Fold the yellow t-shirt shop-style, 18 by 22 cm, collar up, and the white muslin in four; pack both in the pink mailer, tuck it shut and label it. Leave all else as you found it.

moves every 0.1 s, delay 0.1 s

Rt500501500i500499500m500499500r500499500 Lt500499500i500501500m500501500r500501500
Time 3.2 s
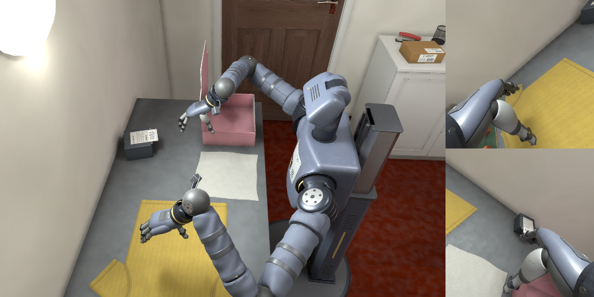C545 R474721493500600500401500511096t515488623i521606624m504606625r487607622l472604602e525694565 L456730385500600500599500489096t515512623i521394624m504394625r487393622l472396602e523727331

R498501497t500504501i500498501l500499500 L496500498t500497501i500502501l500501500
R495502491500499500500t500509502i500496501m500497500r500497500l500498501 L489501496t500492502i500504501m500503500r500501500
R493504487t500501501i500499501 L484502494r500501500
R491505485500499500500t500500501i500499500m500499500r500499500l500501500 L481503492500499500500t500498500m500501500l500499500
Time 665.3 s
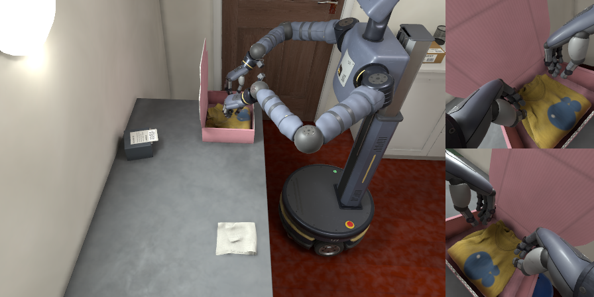C545 R513739578498597478403493478006t515537624i521557626m504558625r487558622l472560609e580701664 L511739545501597523595507469007t515464624i521442625m504442625r488442622l473440610e570695453

R499494501 L498495498502495500500
R500498501
R500500500500501500500
hold
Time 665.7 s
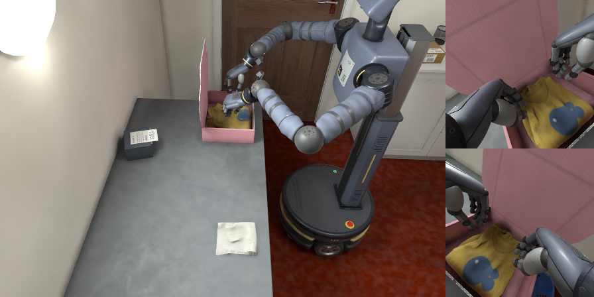C545 R512737579497597475402493483006t515537624i521557626m504558625r487558622l472560609e580701664 L511737544499597525597507475007t515464624i521442625m504442625r488442622l473440610e571695453

R500500500
hold
R497501500501498502500 L498501501499501502500
R494503500502497505500 L494502501498503506500
R492504501503496507500 L491504501498504507500
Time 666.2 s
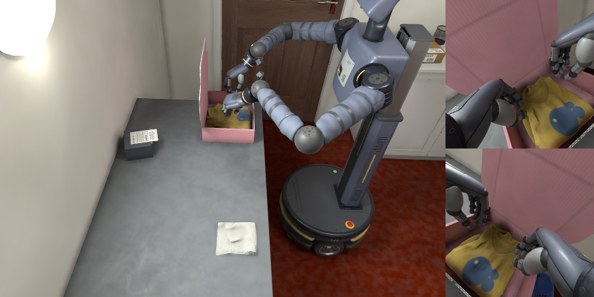C545 R512737579496597476402492483006t515536624i521557626m504558625r487558622l472560609e580702664 L510737544498597525596508474007t515464624i521442625m504442625r488442622l473440610e571695453

R491505501503496507500 L491505501498504507500
R491505501503497507500 L492505501498503508500e500501500
R492505500502497507500 L491505501499503508500
R492505500502497507500 L491505500499503507500
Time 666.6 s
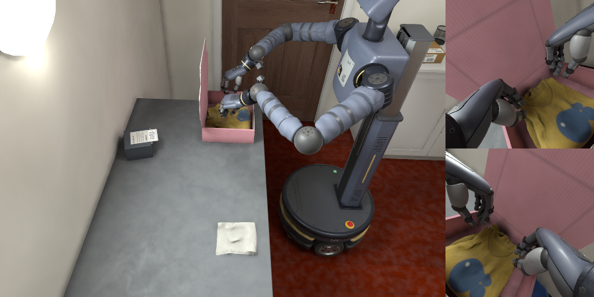C545 R508739579487597479404483477006t515536624i521557626m504558625r487558622l472560609e580703664 L506740545489597522593518469007t515464624i521442625m504442625r488442622l473440610e571696454

R491507501502497507500 L492506500499503507500
R492508501502498507500e501502500 L492507501499503507500
R493507500501498506500e501502500 L492508501499502506500
R493506500501498505500 L493508501499502505500
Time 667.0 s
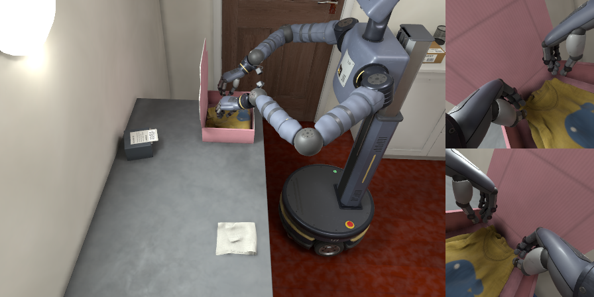C545 R504742579478596482408473472006t515536624i521557626m504558625r487558622l472560609e581705664 L502742545479596521589527464007t515464624i521442625m504442625r488442622l473440610e571698454

R493508500501498504500 L494508501500502504500
R493509501501499504500 L494509500500501504500
R494510501501499503500 L493509500
R494509500500499502500 L494508501500500502500
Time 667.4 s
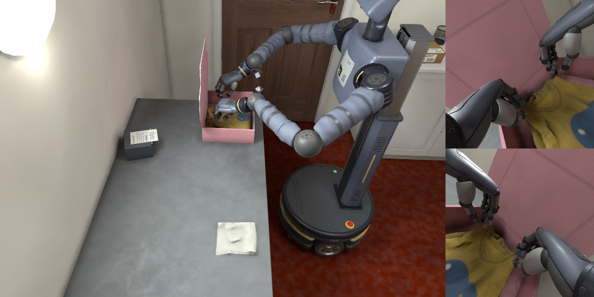C545 R500746579472594482410468470006t515536624i521557626m504558625r487558622l472560609e581707663 L499746545474594521586533461007t515464624i521442625m504442625r488442622l473440610e571701455

R494509500 L494509501
R495510500 L495510501
R496511500 L496511501
R496512500 L496512500
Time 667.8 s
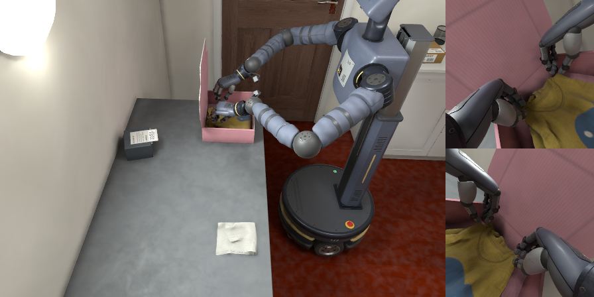C545 R497750580471594482411466469006t515536624i521557626m504558625r487558622l472560609e581709661 L496750545472594521586534461007t515464624i521442625m504442625r488442622l473440610e571704457

R496512500 L496513500
R497513500 L497513501
R497514500 L497513500
R497514500 L497514500
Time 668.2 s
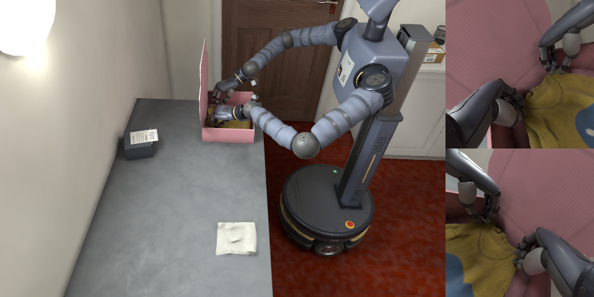C545 R496755580471594482411466469006t515536624i521557626m504558625r487558622l472560609e581712660 L494756546472594521586534461007t515464624i521442625m504442625r488442622l473440610e571707458

R498514500 L498514500
R499510500 L499510500
hold
R500495500 L500495500
